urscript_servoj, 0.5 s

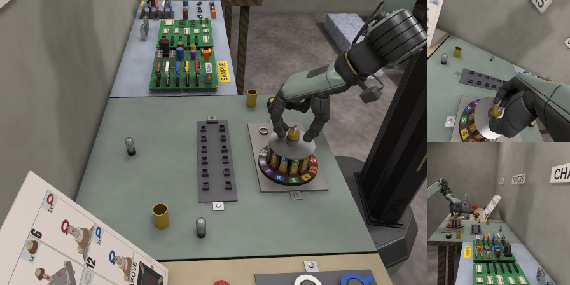R joints -71 11 107 -41 -112 72, 344 391 110, 0 0 -100, 95 -33 0, 35, tips 19 29 149, 31 82 150, 8 83 150, -13 48 79. Torso joints 670. Camera 454 967 572, 9 -74 -66, -99 -12 1
servoj([-1.2407, 0.1972, 1.8626, -0.7074, -1.9571, 1.2615])
rq_move(178)
set_thumb([0.019, 0.029, 0.149])
set_index([0.031, 0.082, 0.150])
set_middle([0.008, 0.083, 0.150])
set_ring([-0.013, 0.048, 0.079])
set_torso([0.670])

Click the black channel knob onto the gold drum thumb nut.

servoj([-1.2263, 0.1478, 1.9414, -0.6632, -1.8640, 1.0912])
rq_move(179)
set_middle([0.009, 0.083, 0.150])
